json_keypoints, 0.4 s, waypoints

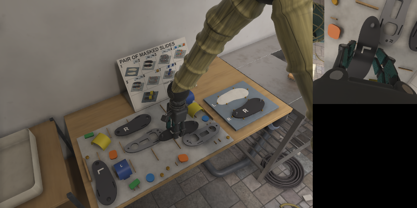R 601 -414 85, 4 7 -100, 78 -62 -1, 58. Base. Camera 392 133 853, 33 -62 -71, -91 -41 -7
{"arm": {"points": [596.7, -421.8, 204.8, 570.8, -389.4, 85.7, 631.4, -437.9, 84.6]}, "base": [0.0, 0.0, 0.000]}

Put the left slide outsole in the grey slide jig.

{"arm": {"points": [530.4, -556.9, 207.3, 504.0, -529.0, 87.6, 562.3, -576.1, 87.3]}, "base": [-0.1, 0.0, 0.000]}
